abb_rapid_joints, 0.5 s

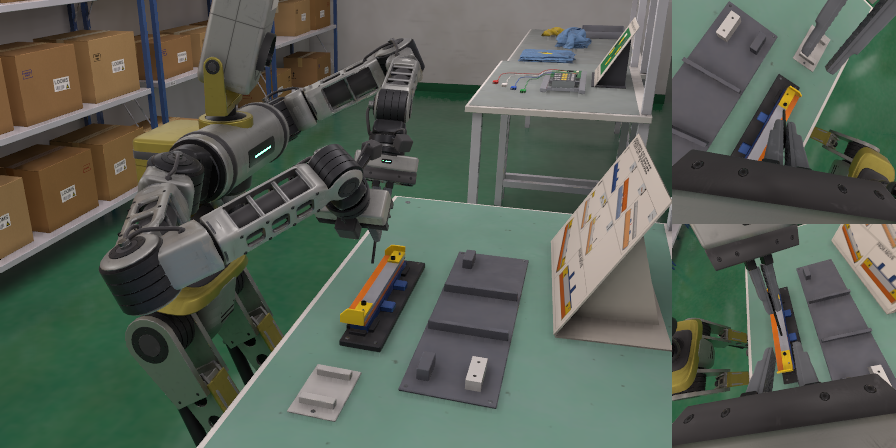R joints 75 71 -57 119 -56 74 -40, 363 -162 205, 1 71 -71, 100 -2 0, 26. L joints 117 21 -101 109 -62 56 10, 355 -60 183, -1 -44 -90, -95 -28 14, 5. Torso joints 374. Base. Camera 652 -1183 650, -29 88 -38, 95 31 -1
T_ROB_R: MoveAbsJ [75.3,70.7,-57.3,119.3,-56.2,73.9,-39.9], vmax, fine, tool0;
T_ROB_R: g_MoveTo 25.7;
T_ROB_L: MoveAbsJ [117.2,21.5,-101.2,108.8,-62.0,55.8,9.6], vmax, fine, tool0;
T_ROB_L: g_MoveTo 4.5;
Set_torso [373.9];
Set_base [0.0,0.0,0.0];

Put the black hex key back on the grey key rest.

T_ROB_R: MoveAbsJ [78.4,57.7,-60.3,122.0,-65.7,69.0,-25.2], vmax, fine, tool0;
T_ROB_L: MoveAbsJ [119.9,33.7,-107.5,115.7,-53.4,42.6,49.7], vmax, fine, tool0;
T_ROB_L: g_MoveTo 0.0;
Set_base [-0.1,0.0,0.0];
